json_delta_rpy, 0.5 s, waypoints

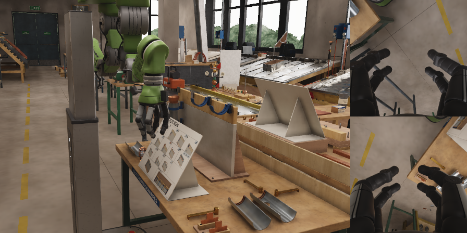R 29 -591 360, 0 0 -100, 82 57 0, 33, tips 18 -24 146, 18 25 147, -18 24 147, -18 -24 146. L 30 587 347, 0 0 -100, -82 57 0, 66, tips 19 41 146, 18 -41 146, -18 -40 147, -18 41 147. Base. Camera -304 -1575 647, 37 90 -22, 93 -38 2

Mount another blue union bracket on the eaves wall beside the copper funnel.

{"right": {"position": {"x": 1.6, "y": 1.0, "z": 0.5}, "rotation": {"roll": -0.1, "pitch": 0.0, "yaw": -0.3}, "grip": 0.27, "thumb": {"thumb_x": 0.0, "thumb_y": -0.1, "thumb_z": -0.5}, "index": {"index_x": 0.0, "index_y": 0.6, "index_z": 0.1}, "middle": {"middle_x": 0.0, "middle_y": 0.3, "middle_z": 0.1}, "ring": {"ring_x": 0.0, "ring_y": 1.5, "ring_z": -0.4}}, "left": {"position": {"x": 1.7, "y": 1.0, "z": -0.7}, "rotation": {"roll": -0.1, "pitch": 0.1, "yaw": -0.5}, "thumb": {"thumb_x": 0.0, "thumb_y": -0.2, "thumb_z": 0.0}, "index": {"index_x": 0.0, "index_y": -0.6, "index_z": 0.0}, "middle": {"middle_x": 0.0, "middle_y": 0.1, "middle_z": 0.1}, "ring": {"ring_x": 0.0, "ring_y": -0.1, "ring_z": 0.1}}, "base": {"forward": 123.9, "left": 24.6, "turn_left": -0.1}}
